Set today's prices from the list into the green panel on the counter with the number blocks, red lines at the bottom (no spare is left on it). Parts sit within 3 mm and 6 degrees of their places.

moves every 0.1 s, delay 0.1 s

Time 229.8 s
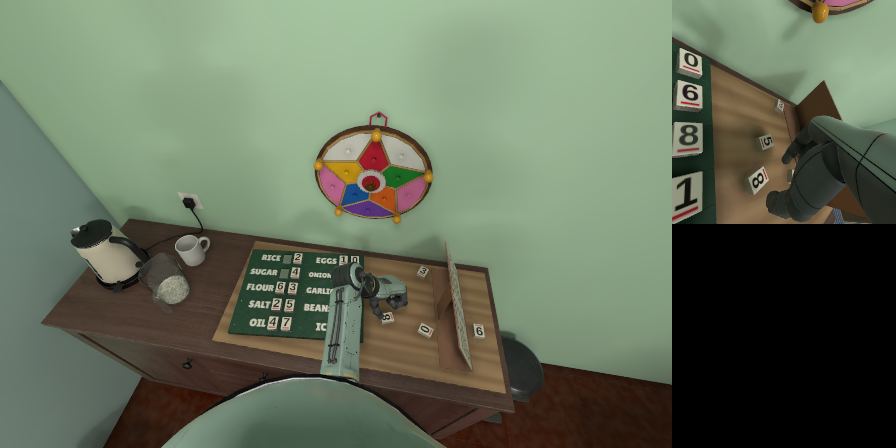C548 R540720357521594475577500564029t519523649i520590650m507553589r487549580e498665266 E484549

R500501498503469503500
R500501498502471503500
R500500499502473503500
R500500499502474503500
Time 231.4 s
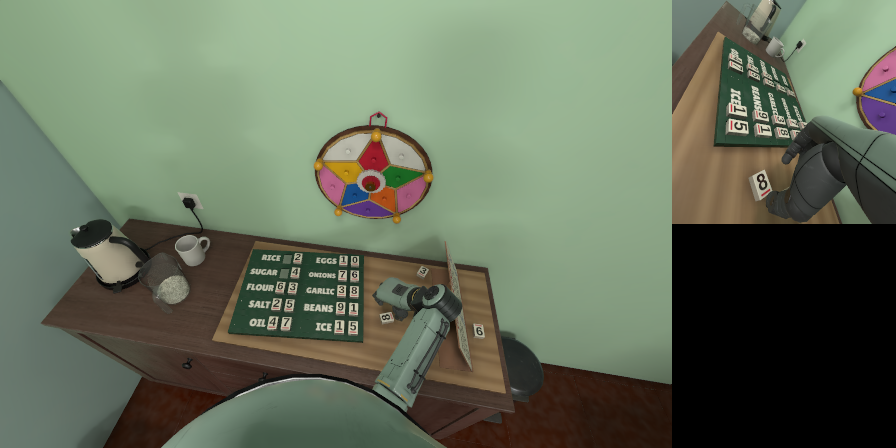C548 R540720357507599510424499565029t519523649i520590650m507553589r487549580e511665264 E484549

R501501500495465502500
R500502500494465502500
R500503500494467501500
R500505501495470500500
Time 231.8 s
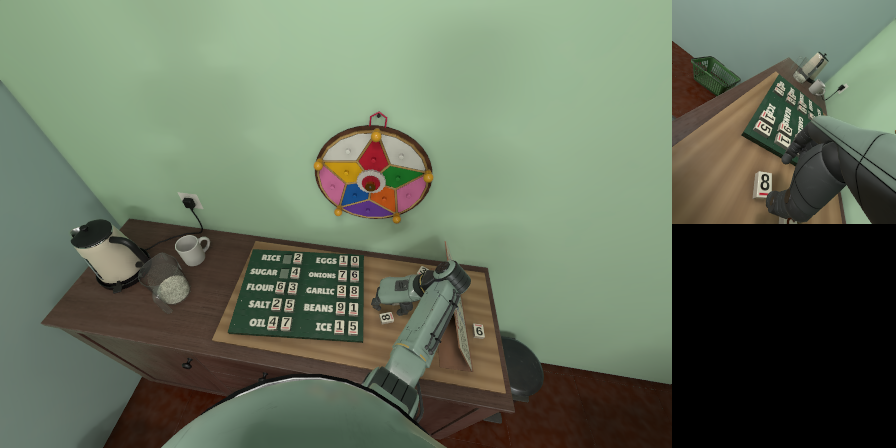C548 R540721357500600506402499517029t519523649i520590650m507553589r487549580e522657280 E484549

R500507501496475500500
R500508500497481500500
R499509499498488499500
R499509500499494499500
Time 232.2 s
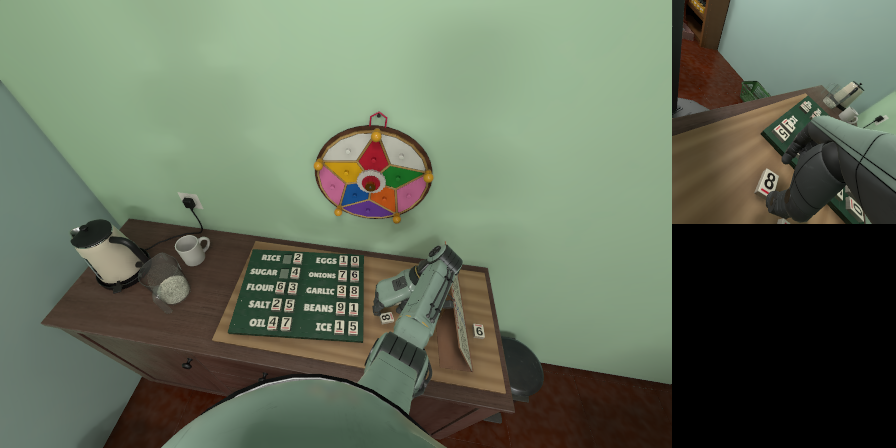C548 R541725356499600501401499483029t519523649i520590650m507553589r487549580e527649294 E484549

R500507500
hold
hold
R500505500499500500500
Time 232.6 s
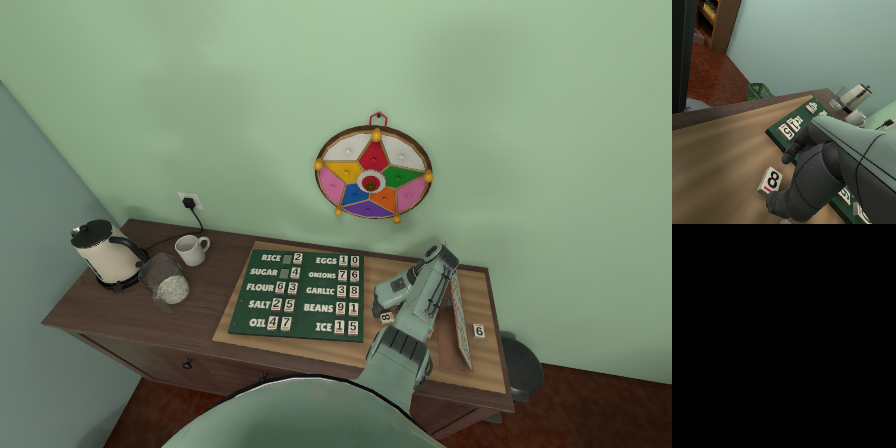C548 R541727357499600501402500480029t519523649i520590650m507553589r487549580e528647296 E484549

R500511500499499500500
R500512500
R500511500
R500509500
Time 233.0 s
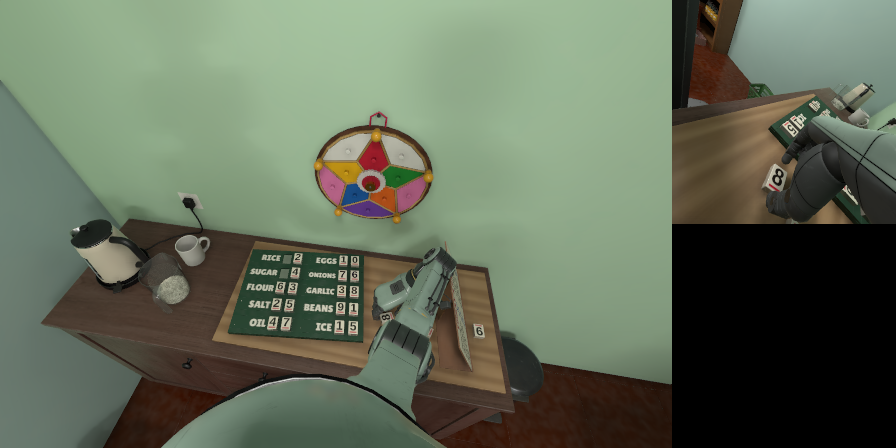C548 R541731356499600499402499479029t519523649i520590650m507553589r487549580e529645298 E484549

R500506500
R500503500
R500501500
hold
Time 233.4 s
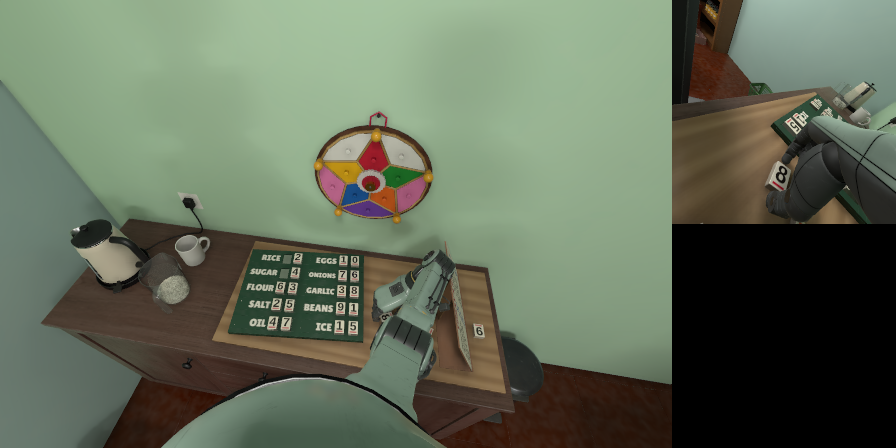C548 R541734356499600500402499479029t519523649i520590650m507553589r487549580e530644300 E484549

hold
Rt500504500i500497500
Rt500505500i500496500
Rt500505500
Rt500504500i500496500
Rt500504500i500496500
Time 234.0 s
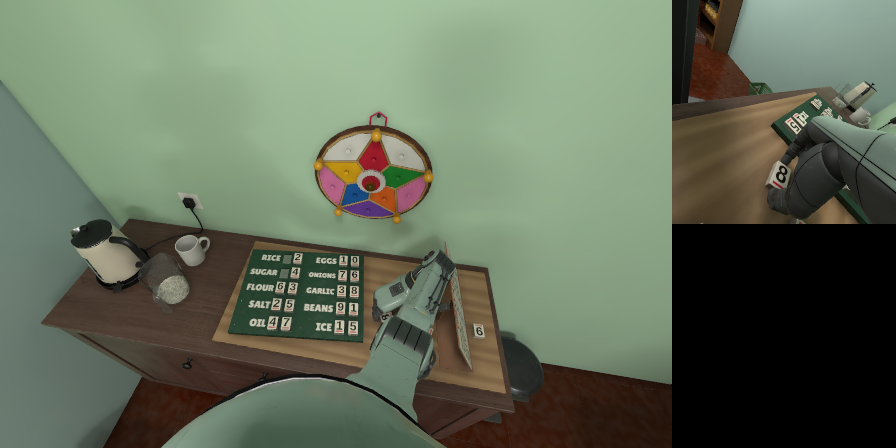C548 R541734356499600500402499479023t520528649i520586650m507553589r487549580e530644300 E484549

Rt499500500i499500500
Rt500504499i500497499r500500499
Rt501508498i501492498m501500496r500500496
Rt501512497i501488497
Rr500500496
R500496500t501511498i501489498m500500496r500500497
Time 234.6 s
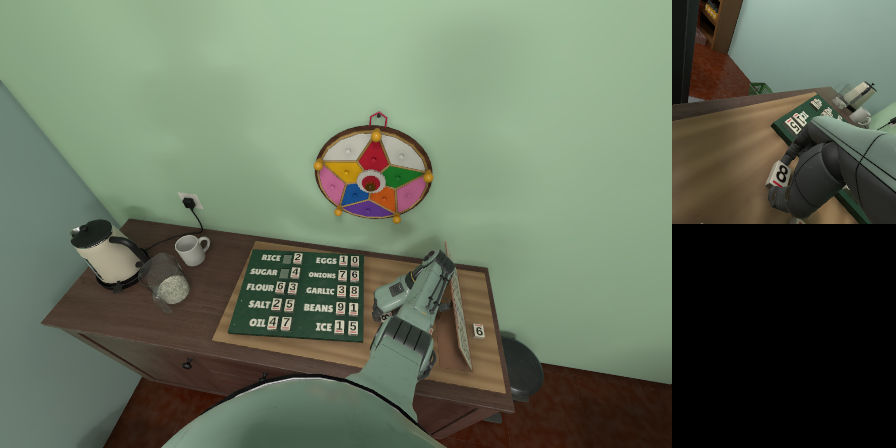C548 R541734356499600500402499479020t520530648i520585649m508553586r487549576e530644300 E484549

R500489500r500500497
R498483500500501500500m500500496r500500497
R496479501500502500500m500500496r500501497
R489479505500506500500
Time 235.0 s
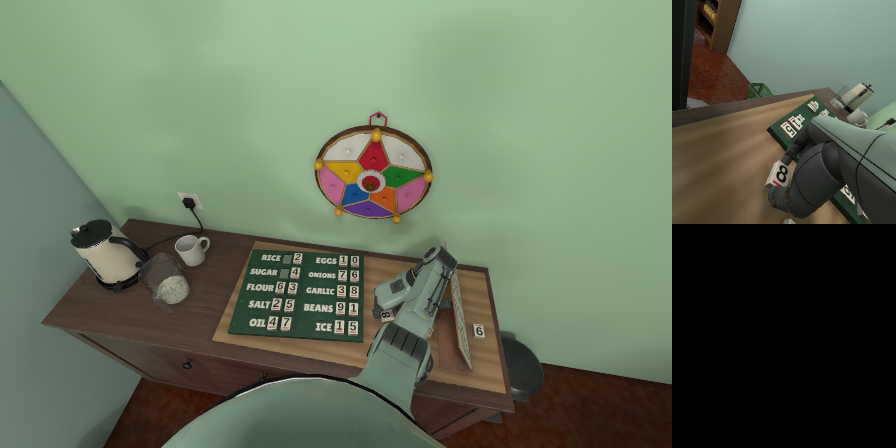C548 R540728357499600500402499480020t520530648i520585649m508553582r487549572e528646297 E484549

R479483510500513500500m500500496r500501497
R466487516500520500500
R455492521500526500500m500501497r500501497
R447496524500531501500
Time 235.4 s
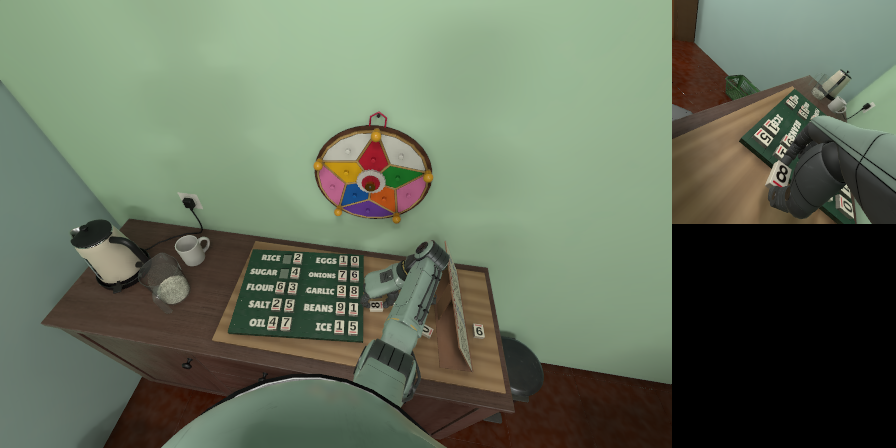C548 R529721362500600500400500503020t520530648i520585649m508553577r487550569e522652292 E484549

R444498525500533501500
R445499525501533501500
R447500525501531501500
R450501524501530501500
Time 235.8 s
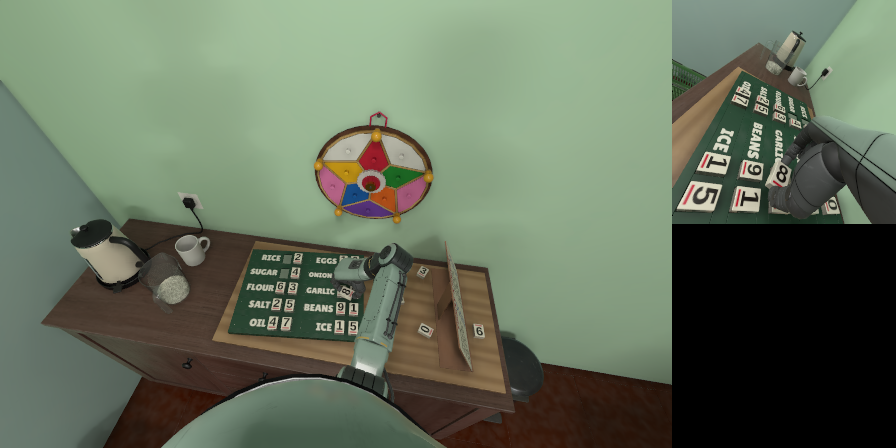C548 R505720373500600499413500550020t520530648i520585649m508554576r487551568e510659282 E484549

R453501522502528500500
R456500520502526500500
R458500519501525500500
R461501519501524500500
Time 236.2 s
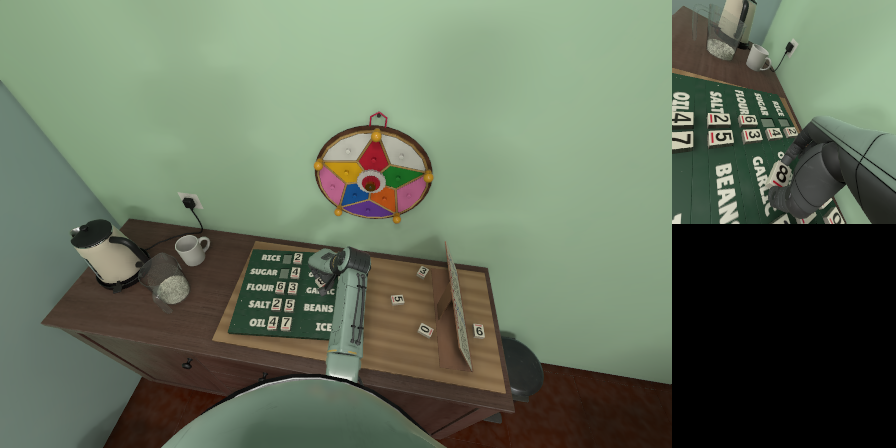C548 R485720382500600499441501580020t520530648i520585649m508554576r487551568e500663276 E484549

R463502518502522500500
R464502517502521500500
R465503517501521500500
R465504517501521500500
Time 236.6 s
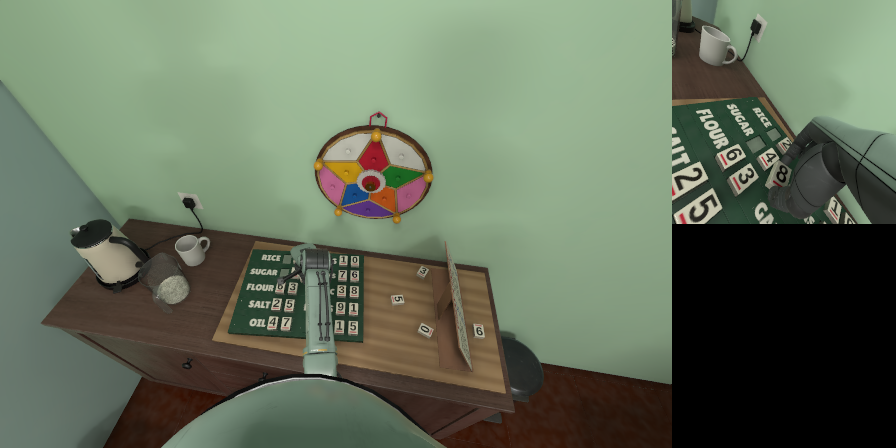C548 R469721389500600500470500596020t520530648i520585649m508554576r487551568e493662276 E484549

R465505517501520500500
R469507515501518500500
R475508511501515500500
R484509507501509500500
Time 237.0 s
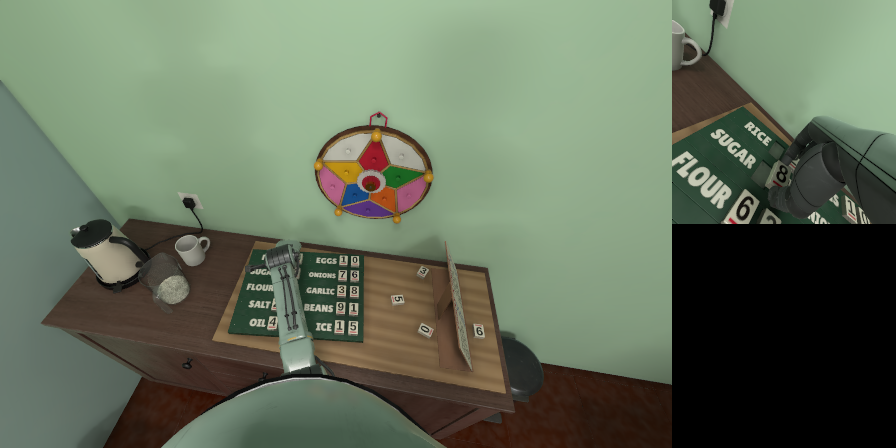C548 R455724396499600500499500600020t520530648i520585649m508554576r487551568e485659283 E484549

R492508504500504500500
R498505501500502500500
hold
hold
